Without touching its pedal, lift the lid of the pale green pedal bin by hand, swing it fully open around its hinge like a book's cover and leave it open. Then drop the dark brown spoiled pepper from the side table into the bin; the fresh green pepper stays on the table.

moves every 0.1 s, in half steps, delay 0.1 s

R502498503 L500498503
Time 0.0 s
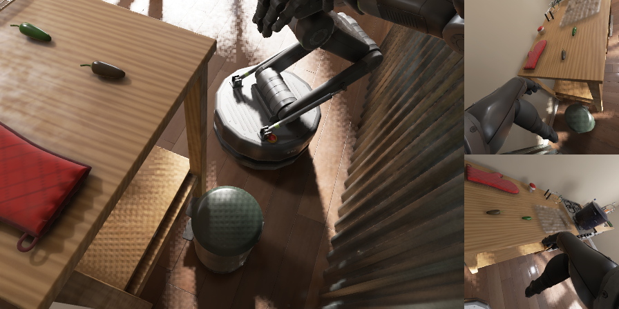C560 R471555432500600500408500461096t515488623i521606624m504606625r487607622l472604602e474530516 L530566352500600500592500539096t515512623i521394624m504394625r487393622l472396602e611568358

R498506501e491514491 L498504501
R496522501e474540481 L496520501e490528493
R492544499500500497500e460566475 L494540499500500497500e482552488
R492558499e457578474 L493556500e476572483
R496560501e461578473 L496558501e474580481
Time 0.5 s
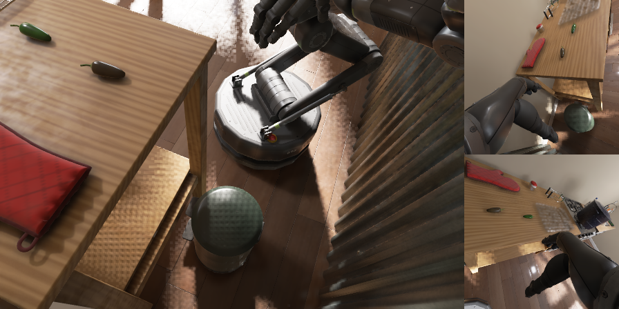C560 R470561432501600500408501461096t515488623i521606624m504606625r487607622l472604602e469537513 L529572351501600501592499539096t515512623i521394624m504394625r487393622l472396602e609573357

R500550503e471568476 L500548503e478572486
R503540505e477562477 L505538504e480562490
R507532507e481558477 L506534505e483558493
R510524507e487554475 L507526507e486550498
R512508506500500503500e495536479 L509510506500500503500e492530503
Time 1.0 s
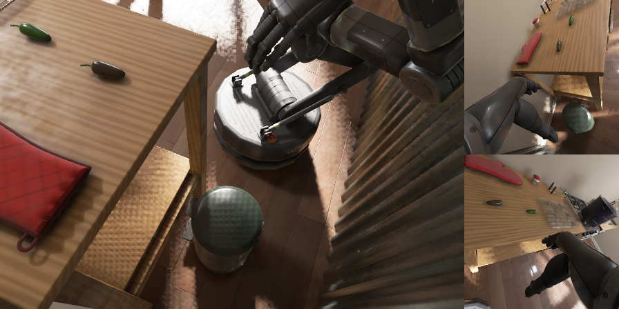C560 R469573432501600500408501461096t515488623i521606624m504606625r487607622l472604602e461554508 L529585351501600500592499539096t515512623i521394624m504394625r487393622l472396602e604591354

R509494506e501514487 L509494506e498510504
hold
hold
hold
L496502501
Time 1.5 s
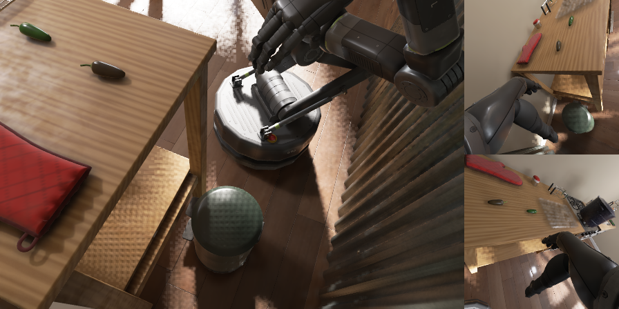C560 R471573432500600500408500461096t515488623i521606624m504606625r487607622l472604602e461558506 L530584352499600500592501539096t515512623i521394624m504394625r487393622l472396602e603595354

Lt502499500i500499499
Lt527482502i501494497m500494499r500498500
Lt554452492i503477488m500480496r499489496l498497498
Lt555425473i504470481m500467488r497476488l495493495
Lt523413456i504474480m500467484r496474484l491486489
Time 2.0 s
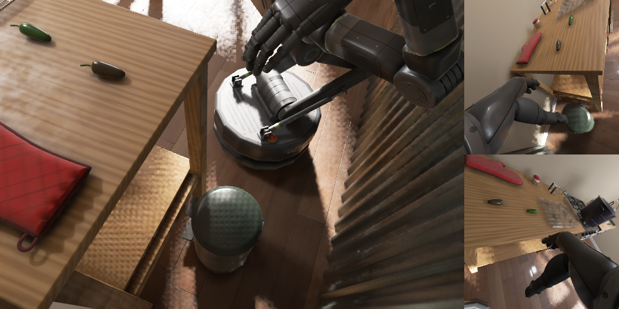C560 R471573432500600500408500461096t515488623i521606624m504606625r487607622l472604602e461559506 L530585352499600500592500539087t559481621i523379617m504379623r487385619l471395602e603595354

Lt488430459m500479486r496475481l491485486
Lt477461477m500490491l493489489
Lt485486493i501500500m501494494l497494494
Lt495497500i499514509m501503502r500501500l499497497
Lt502502502i498536513m500527514r501516511l501505504
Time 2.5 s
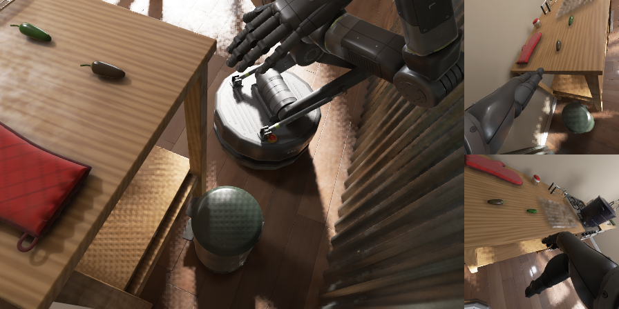C560 R471574432500600500408500461096t515488623i521606624m504606625r487607622l472604602e461559506 L530585352500600500592500539028t559398575i526361601m504349605r482356598l461379588e603595354

Lt504505503i497550505m500550512r503541516l504524512
Lt504505503i498541495m500553501r504555506l506542508
Lt502503502i499521493r503542497l505542496
Lt503502501m500514496r501521494
Li500503498m500506497r500507497
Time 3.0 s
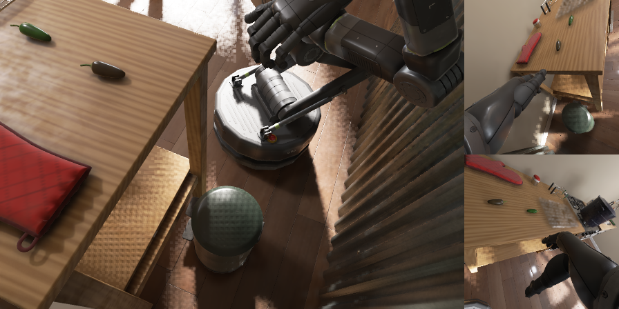C560 R471574432500600500408500461096t515488623i521606624m504606625r487607622l472604602e461559506 L530585352500600500592500539000t563403579i523418606m505411614r487416609l467427594e603595354

Lt501501500r500504497l501502498
L497504500500502497500i500501499
L491522494503506490500l500501500e501496502
L480544485504510485500e505490507
L469566478505514479500e500490503
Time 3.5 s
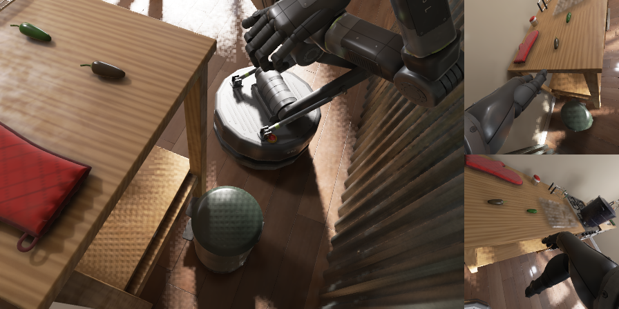C560 R471574432500600500408500461096t515488623i521606624m504606625r487607622l472604602e461559506 L528588350504600502593496536000t564404580i523420605m505415611r487421605l468431591e603594354

L462582471507516478500e483502490
L460592467507516478500e470518475
L460598467508516480500e465532468
L464602470507518483500e466540470
L467604472505518487500e467550472
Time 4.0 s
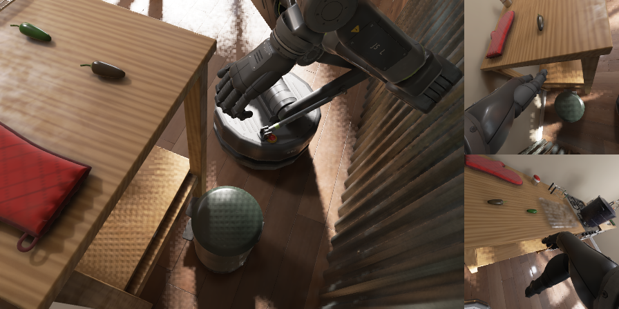C560 R471574432500600500408500461096t515488623i521606624m504606625r487607622l472604602e461559506 L519613342525597506595475520000t564404580i523420605m505415611r487421605l468431591e597598350

L469604473504518492500e473556475
L469602478504516495500e481540484
L472604481505516497500
L473608483503516498500
L475608486501516502500
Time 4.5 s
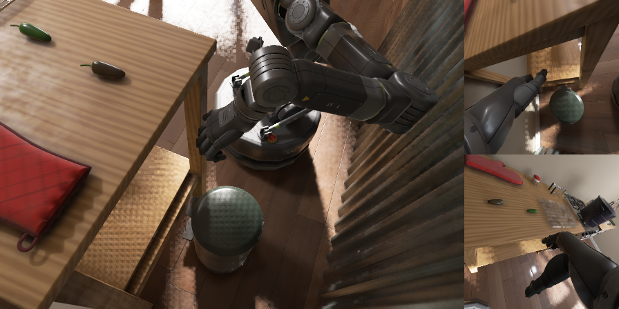C560 R471574432500600500408500461096t515488623i521606624m504606625r487607622l472604602e461559506 L511641336531595506595468505000t564404580i523420605m505415611r487421605l468432591e592607346

L475608489501516504500
L477608492502514506500
L477608495501514509500
L478608496501514512500
L477608499502514513500
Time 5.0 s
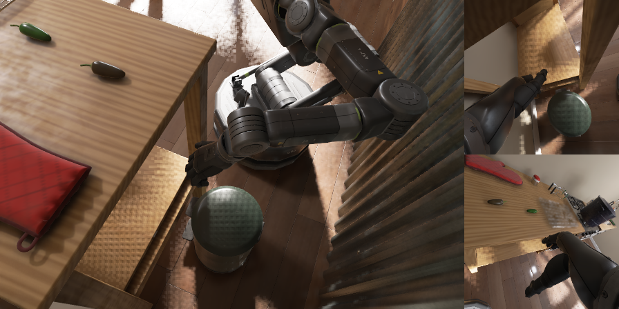C560 R471574432500600500408500461096t515488623i521606624m504606625r487607622l472604602e461559506 L505666333528596504596472493000t564404580i523420605m505415611r487421605l468432591e591610345

L477608502500514514500
L475608503500514514500
L476606505499514516500
L476608507499514516500
L474608509498514518500
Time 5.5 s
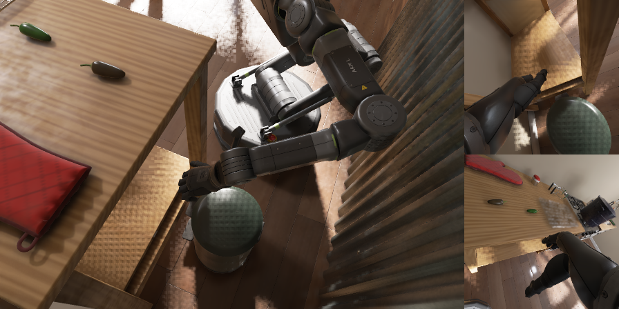C560 R471574432500600500408500461096t515488623i521606624m504606625r487607622l472604602e461559506 L498697334516599502597485480000t564404580i523420605m505416611r487421605l468432591e585623343

L473608510498514518500
L473608510497514520500
L471606511497514520500
L471604511497514520500
L469602512496514518500
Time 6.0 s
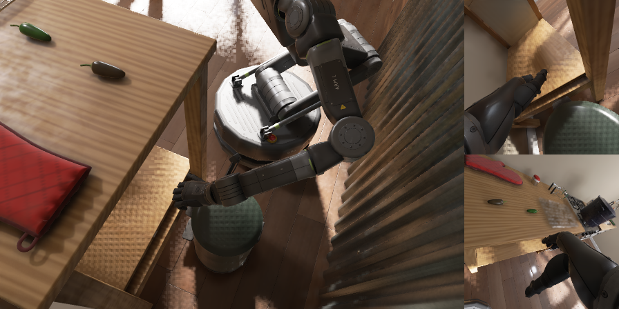C560 R471574432500600500408500461096t515488623i521606624m504606625r487607622l472604602e461559506 L491722336501600500595499469000t564404580i523420605m505415611r487421605l468432591e581639345

L472594513494512516500e465584530
L475578510496510515500e467572529
L480560507497510512500
L486544508496508508500
L492522503
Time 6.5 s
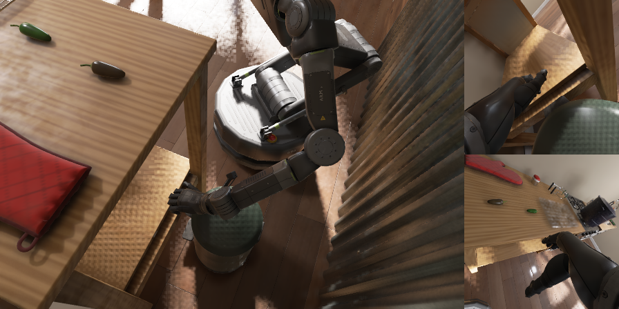C560 R471574432500600500408500461096t515488623i521606624m504606625r487607622l472604602e461559506 L484743338489599499591510460000t564404580i523420605m505415611r487421605l468432591e573659352

L498504501
hold
hold
hold
hold
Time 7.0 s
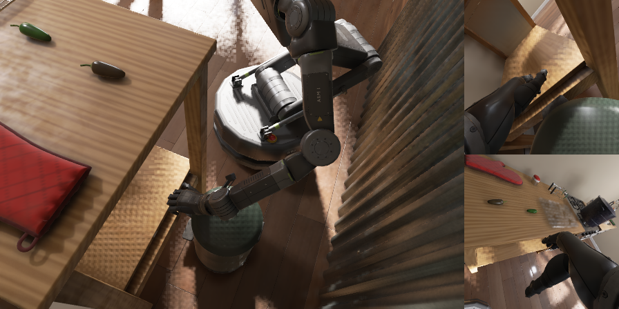C560 R471574432500600500408500461096t515488623i521606624m504606625r487607622l472604602e461559506 L483745338488599498591510459000t564404580i523420605m505415611r487421605l468432591e572662353

L501494502
L501492502
hold
hold
hold
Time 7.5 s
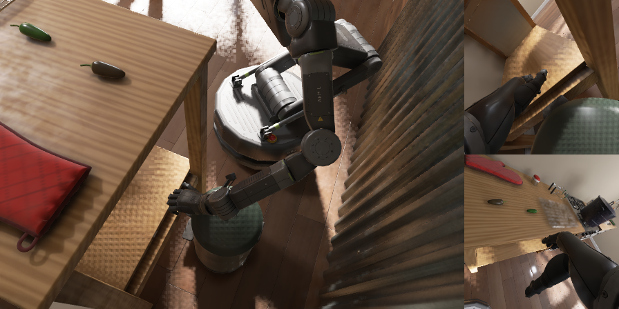C560 R471574432500600500408500461096t515488623i521606624m504606625r487607622l472604602e461559506 L483745338488599497591510459000t564404580i523420605m505415611r487421605l468432591e572661353

L500518503503500500500
L501540504
L501552504504500499500
L504546502506500498500
L507538500508500497500
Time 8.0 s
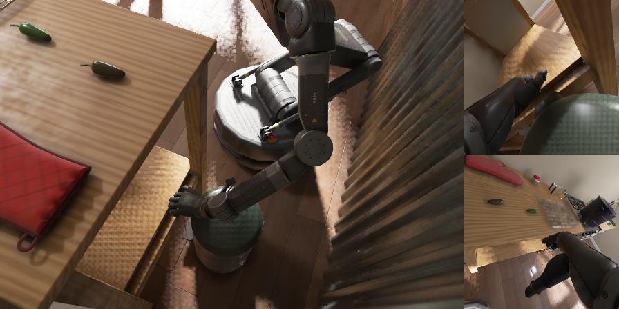C560 R471574432500600500408500461096t515488623i521606624m504606625r487607622l472604602e461559506 L483753338489599500591511459000t564404580i523420605m505415611r487421605l468432591e569666356

L512532499508500497500
L518524494
L525518494
L529506492
L527494493
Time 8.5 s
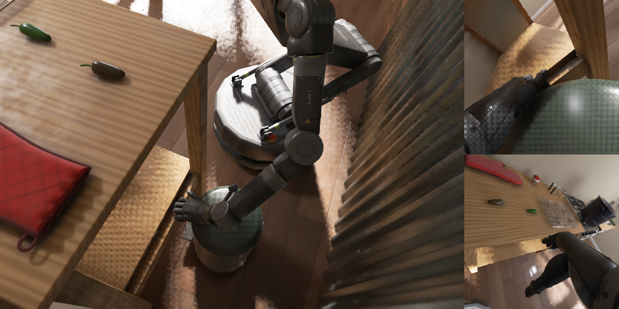C560 R471574432500600500408500461096t515488623i521606624m504606625r487607622l472604602e461559506 L488760337490599505591511459000t564404580i523420605m505415611r487421605l468432591e564671360

L518476494
L507464500
L503448500498500501500e528466477
L504436499
L510424497498502504500
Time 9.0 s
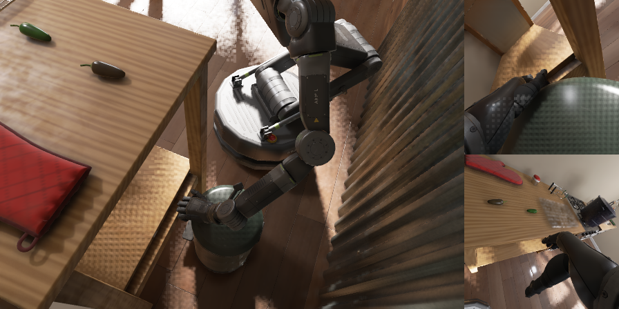C560 R471574432500600500408500461096t515488623i521606624m504606625r487607622l472604602e461559506 L491753336490599504591511459000t564404580i523419605m505415611r487421605l468432591e570667357

L517414496497502507500
L526404491498504511500
L537398486499504513500
L549396482500504514500e562414480
L554402483498504514500i500501500
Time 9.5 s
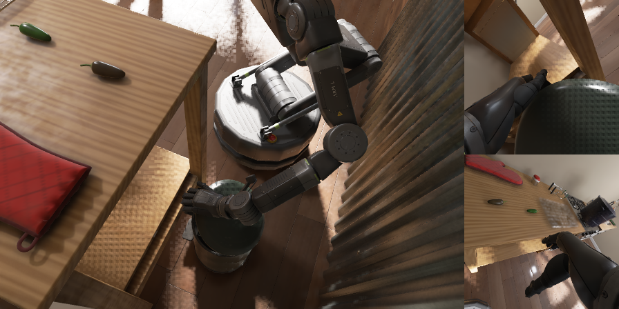C560 R471574432500600500408500461096t515488623i521606624m504606625r487607622l472604602e461559506 L496730334482598502589517457000t564404580i523419605m505415611r487421605l468432591e584652351

L550422484498504514500i500502500
L542442487498502511500e530432494
L536454489500502510500e524450500
L535456490499502508500e531470510
L543454489498502511500r500501500e549504527
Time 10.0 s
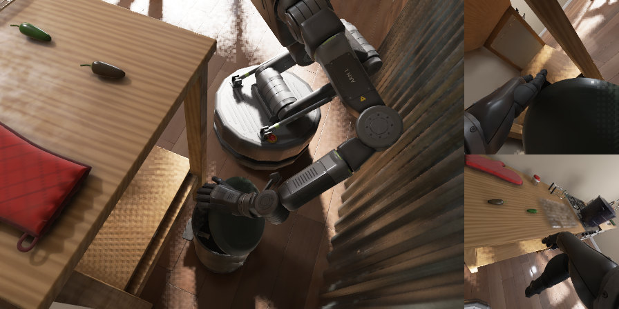C560 R471574432500600500408500461096t515488623i521606624m504606625r487607622l472604602e461559506 L507713329472596501585526455000t564404580i523420605m505415611r487421606l468432591e596631348

L556450485498500514500i500501499e568528547
L564446479496500515500e568538554
L576446473496498518500e563536558
L590446468495498523500r500500501e557534560
L599452466496498525500i500499500e549540561
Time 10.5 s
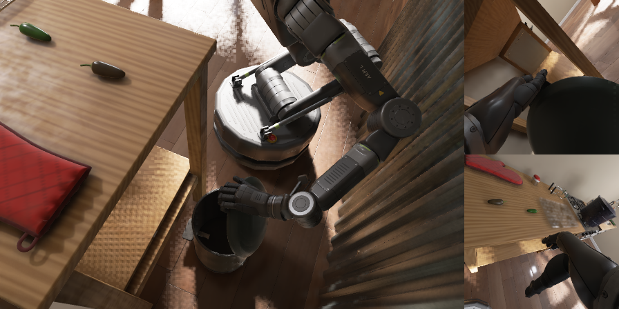C560 R471574432500600500408500461096t515488623i521606624m504606625r487607622l472604602e461559506 L522702324460592498582535454000t564404580i523421604m505415611r487422606l468432591e610637359

L596464469495496523500e533550557
L585478471496496522500r500500499e520542545
L577484474498496521500e509532530
L567490480497496517500e501530519
L554496483498496514500e494538519
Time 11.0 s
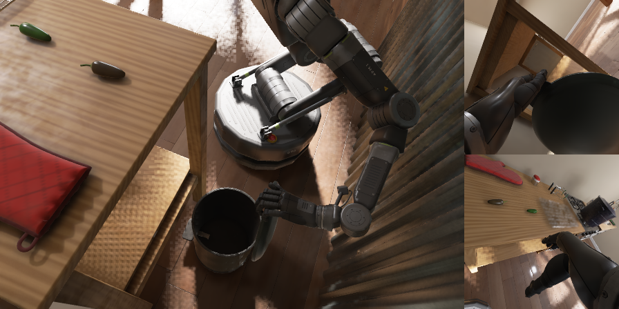C560 R471574432500600500408500461096t515488623i521606624m504606625r487607622l472604602e461559506 L543695316442582494575549455000t564404580i523420604m505416611r487421606l468432591e618647372

L541498488498496511500
L531498492499498508500
L517490496
L506480498
L497464502
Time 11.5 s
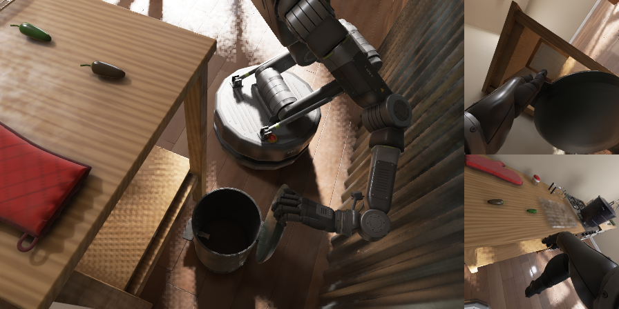C560 R471574432500600500408500461096t515488623i521606624m504606625r487607622l472604602e461559506 L551693313437577492572554456000t564404580i523420604m505415611r487422606l468432591e618652375

L493448505
L487438507e514478502
L481434508e513476501
L477440509e510480500
L479450508e505486497
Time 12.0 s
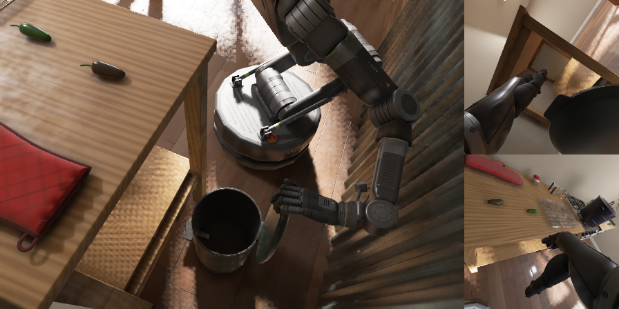C560 R471574432500600500408500461096t515488623i521606624m504606625r487607622l472604602e461559506 L548681314437577492572554456000t564404580i523420604m505415611r487422606l468432591e621648375

L487472507
hold
L500496503
hold
hold
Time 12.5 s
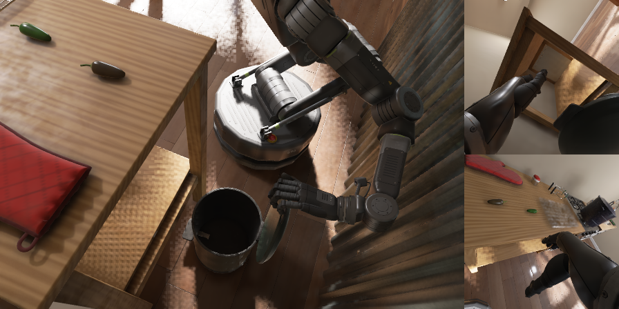C560 R471574432500600500408500461096t515488623i521606624m504606625r487607622l472604602e461559506 L546676315437577492572554456000t564404580i523420604m505415611r487422606l468432591e622646375

hold
hold
L502498503
hold
hold
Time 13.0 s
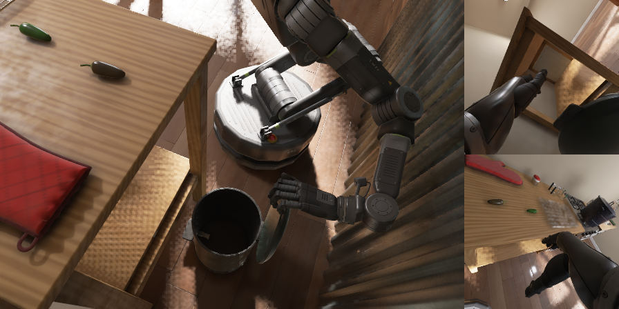C560 R471574432500600500408500461096t515488623i521606624m504606625r487607622l472604602e461559506 L546676315437577492572554456000t564404580i523420604m505415611r487422606l468432591e622646375

hold
Lt502502501i500499502
Lt511519513i499495511m500498503r500499502
Lt508550532i499486519m500493507r500495506l501496506
Lt481577541i499476514m500488510r501483513l502484513
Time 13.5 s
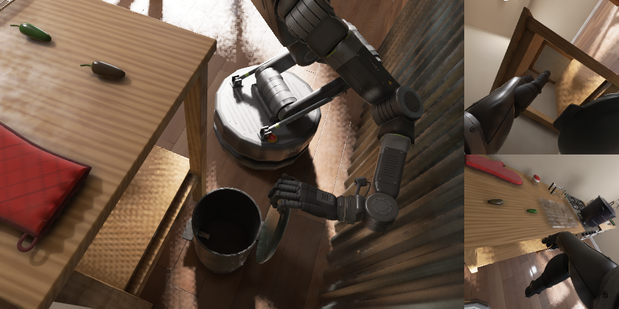C560 R471574432500600500408500461096t515488623i521606624m504606625r487607622l472604602e461559506 L546676315437577492572554456000t575425594i522412618m505412615r487419608l468430593e622646376

Lt446585530i499483507m499482510r501476513l502468510
Li499496502r501480508l503471503
Lt465537499i499501501
L504504499500498500500t479531492i500499500
Lt487527491m500499500r500499500
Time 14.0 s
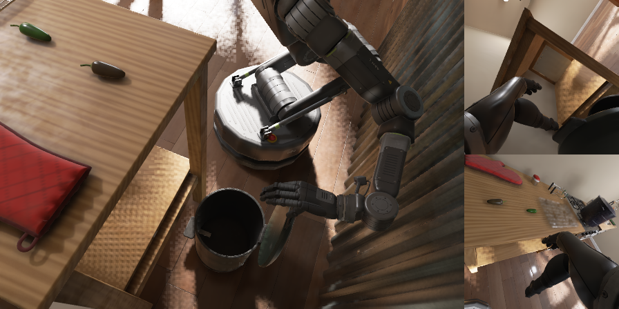C560 R471574432500600500408500461096t515488623i521606624m504606625r487607622l472604602e461559506 L545675316437577492572554456092t517501626i521395625m504394625r488394622l471396602e622646376

R501498502 Lt489524491l501501501
L501496502497502500500t499502498i500507501m500504500r500504500l500502502
L497478502494508499500t504487502i500512501m500510500r500510500l500506504
L488452504490516497500t505482502i500512500m500512500r500512500l500507504
L474428509487522495500t503486501i500512500m500512500r500511500l501509504e491468470
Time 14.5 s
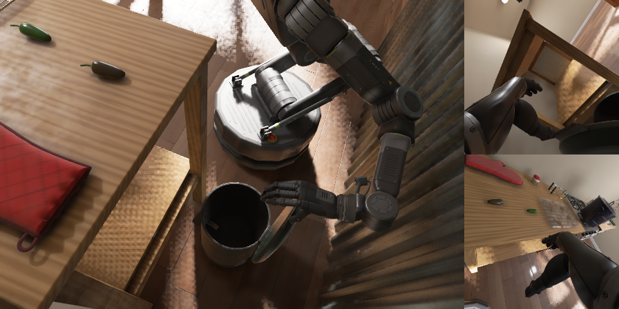C560 R471574432500600500408500461096t515488623i521606624m504606625r487607622l472604602e461559506 L545673316437577492571553453085t513503624i521404625m504401625r488401622l472400605e622646375

L458412517485524493500t501490500i500506500m500512500r500512500l501511504e489458464
R501498504 L449404524484526494500t500498500i500506500m500505500r500505500l500509502e483458458
L444402525485528496500t500499500i500504500m500505500r500505500e475460454
L444402525485526496500t500496500i500504500m500502500r500503500
L446398524485526496500t500501500i500501500m500501500r499500500
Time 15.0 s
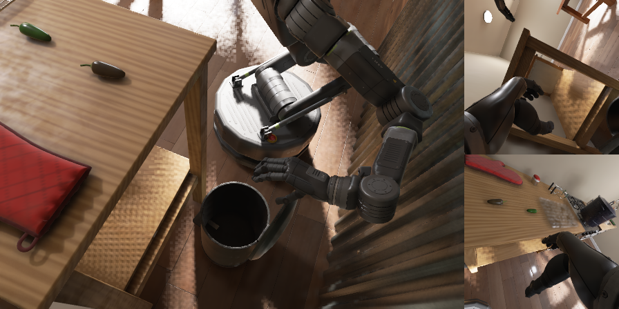C560 R470574432500600500408500461096t515488623i521606624m504606625r487607622l472604602e460559506 L534651320439579495560542432062t515492624i521415625m504414625r488414622l472414609e618637366

L450394523485524496500t500496500i500503500m500502500r500501500
L452394522485524496500t500501500i499500500r500501500
L449398524486524498500e447452450
L441402527486524498500t500501500i500499500
L432410532486524498500
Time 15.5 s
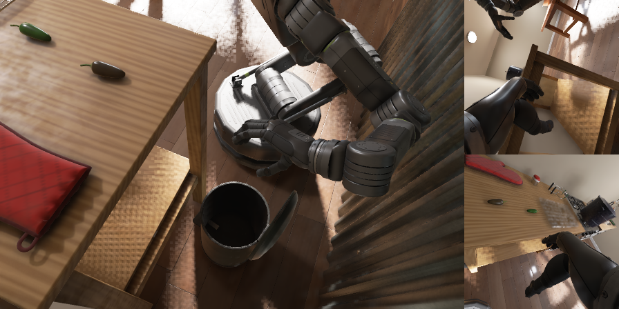C560 R471574432500600500408500461096t515488623i521606624m504606625r487607622l472604602e461559506 L521626325441581498545531416059t515490624i520417625m504416625r488415622l472414609e607628354

L427418535486524498500
L421424537489524498500
L416430540489522498500
L411438541488522497500
L410442542486524498500
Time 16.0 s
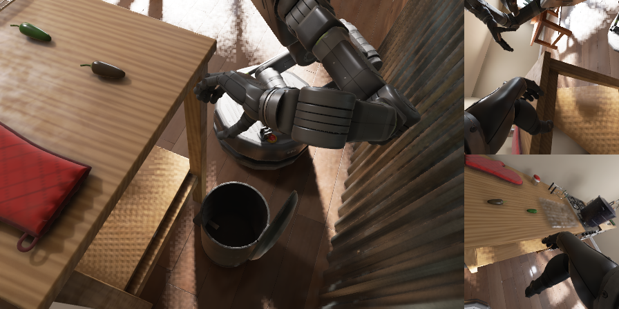C560 R471574432500600500408500461096t515488623i521606624m504606625r487607622l472604602e461559506 L501607334443582501527520406059t515490624i521417625m504416625r488415622l472414609e588613344

L408446543487524499500e402440484
L407452545489524498500e395446491
L404458544490526497500e387444500
L400458546489528498500
L400464546488526497500
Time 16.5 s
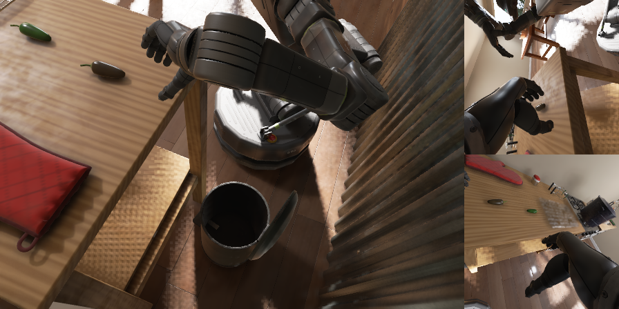C560 R471574432500600500408500461096t515488623i521606624m504606625r487607622l472604602e461559506 L477595345446584506506510401059t515490624i521417625m504416625r488415622l472414609e563598341

L403470547488526497500
L410478542490526497500
L424490535492522499500
L441502527493518497500
L461508521494514499500
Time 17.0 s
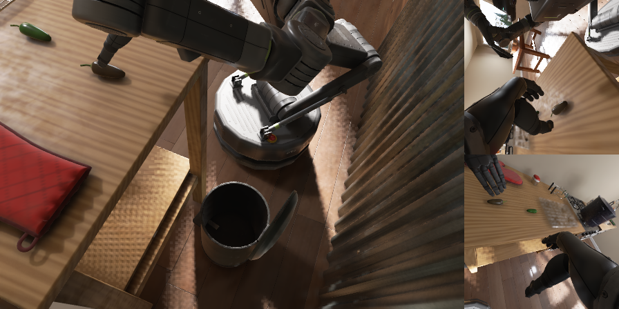C560 R470574432500600500408500461096t515488623i521606624m504606625r487607622l472604602e461559506 L454590355450586510484502401059t515490624i521417625m504416625r488415622l472414609e535585349

L479506512
hold
hold
hold
L499516506t500499500i500501500m500501500r500501500l500503500
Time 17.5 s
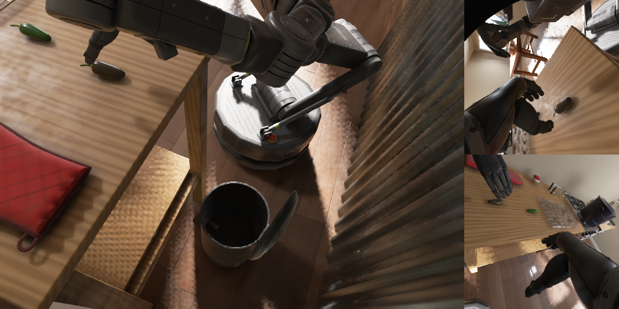C560 R471574432500600500408500461096t515488623i521606624m504606625r487607622l472604602e461558506 L450592357451586511479500402059t515490624i521417625m504416625r488415622l472414609e528584352

L495534506499500498500t500495500i500505500m500505500r500505500l500507500
L492548506
L492548506t500495500i500505500m500505500r500505500l500506500
L495544506t500496500i500505500m500505500r500505500l500506500
L495538506t500496500i500505500m500505500r500505500l500507500
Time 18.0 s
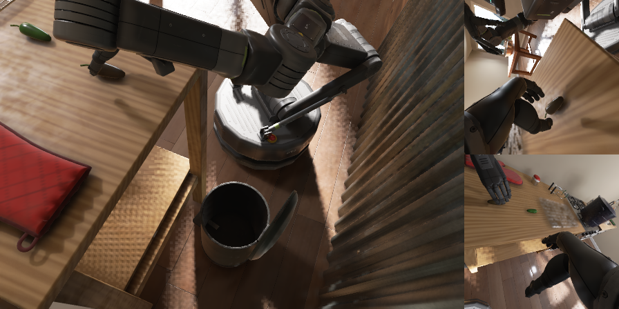C560 R471574432500600500408500461096t515488623i521606624m504606625r487607622l472604602e461559506 L449602358451587510479500402048t515485624i521422625m504422625r488421622l472422609e529588350

L496528505t500496500i500505500m500505500r500505500l500506500
L497522502t500496500i500505500m500505500r500505500l501506500
L500510503t500496500i500505500m500505500r500505500l501506500
L500502503t500496500i500505500m500505500r500505500l500505500
L500502503t500495500i500505500m500505500r500505500l500505500
